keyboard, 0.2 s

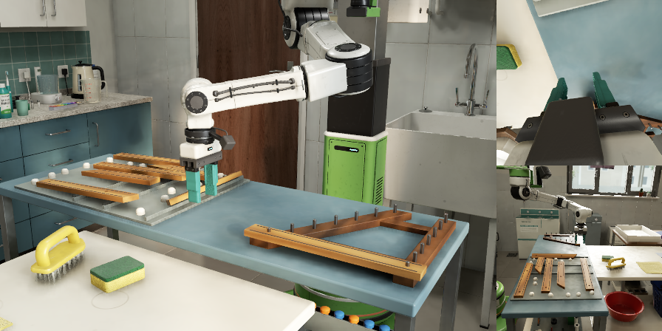R -104 382 1145, 2 100 -1, 54 0 84, 51. Base. Camera 470, 0 27 96, 100 0 0

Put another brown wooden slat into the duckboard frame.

> a40 r1 w25
